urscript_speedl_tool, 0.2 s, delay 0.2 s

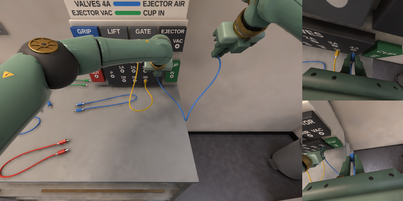R 234 202 426, -4 82 57, 100 0 8, 13. L 29 346 520, 0 81 59, 100 0 -1, 13. Base. Head 0 46. Camera 1287, 0 72 69, 100 0 0

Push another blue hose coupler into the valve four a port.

speedl(in_tool([0.000, 0.000, 0.000, 0.00, 0.00, 0.00]), a=5) # right
rq_move(255) # right
speedl(in_tool([0.021, -0.004, 0.012, 0.00, 0.00, 0.00]), a=5) # left
rq_move(255) # left
set_base([0.000, 0.000, 0.00])
set_head([0.00, 0.00])
